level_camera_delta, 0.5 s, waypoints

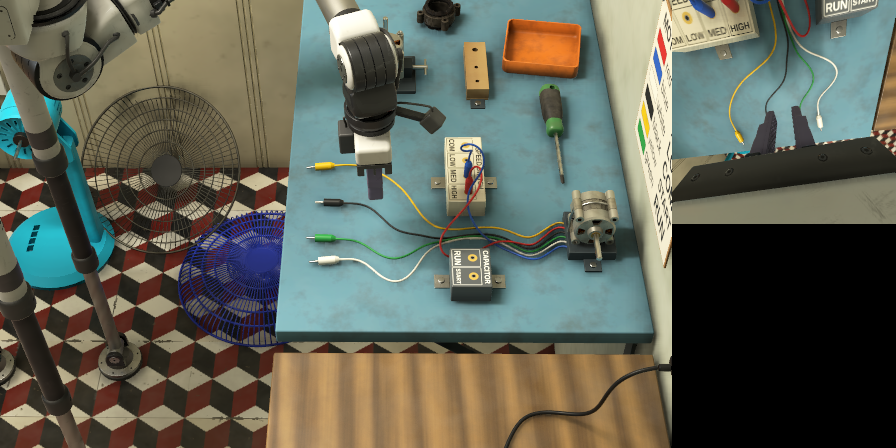R 12 1141 1101, 3 100 1, 3 1 -100, 22. Camera 1238, -3 74 67, 100 4 0

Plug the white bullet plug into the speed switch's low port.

R440532445497495560500
